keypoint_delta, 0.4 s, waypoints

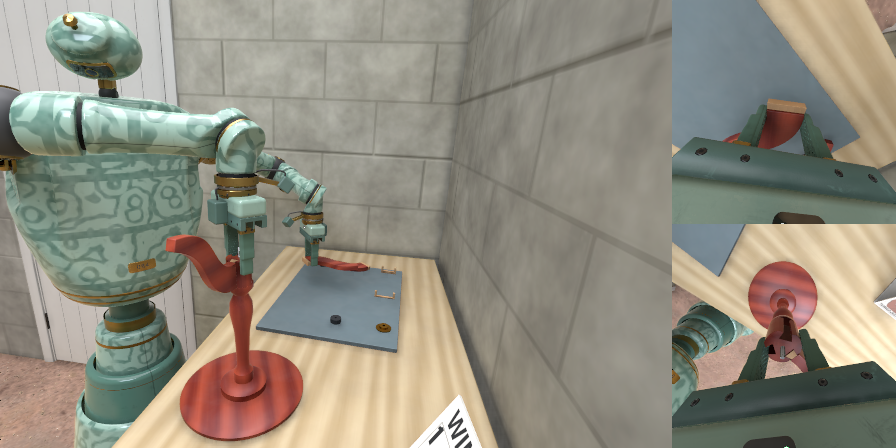R -157 235 557, 0 100 -1, 66 -1 -75, 42. L -61 409 1022, 1 100 -1, -38 1 92, 46. Base. Camera 505, 1 27 96, 100 -4 0

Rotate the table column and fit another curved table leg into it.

R499505499512501497495501506 L500500500505499490497499508 B500500500
